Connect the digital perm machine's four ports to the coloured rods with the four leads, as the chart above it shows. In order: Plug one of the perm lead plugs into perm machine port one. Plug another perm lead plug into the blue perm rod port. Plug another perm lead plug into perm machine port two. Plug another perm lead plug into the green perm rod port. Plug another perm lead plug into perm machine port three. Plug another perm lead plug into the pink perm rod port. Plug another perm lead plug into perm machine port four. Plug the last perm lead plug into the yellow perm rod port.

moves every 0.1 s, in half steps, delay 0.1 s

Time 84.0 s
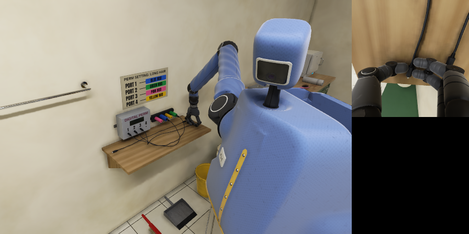C527 R546728654506600507428499569007t500484659i515515659m485514660e581559582

hold
Ri500496501
Ri500496501
Ri500496501
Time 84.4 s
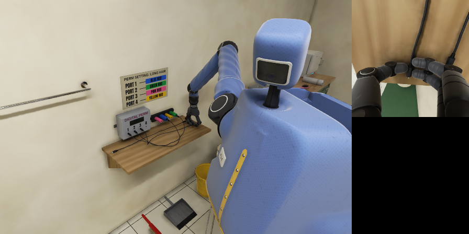C527 R546728654506600507428499569008t500482658i515512659m485515660e581559582

Ri500496501
Ri500501501m500499500
Rt500506498i500498499m500495498
Rt500512494i500493496m500490495
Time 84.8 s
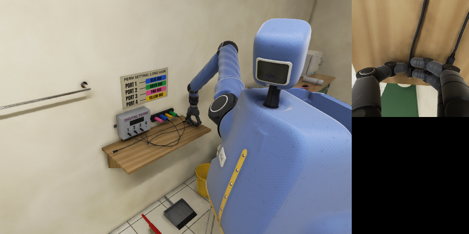C527 R546728654506600507428499569008t500482658i515510659m485515660e581559582

Rt500515491i500490494m500488493
Rt500514492i500489495m500488494
hold
hold
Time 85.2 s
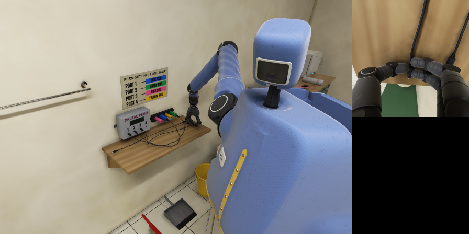C527 R546728654506600507428499569003t500485657i515510658m485513660e581559582

hold
R501492496m500488494
R501480493
R494466486500492497500
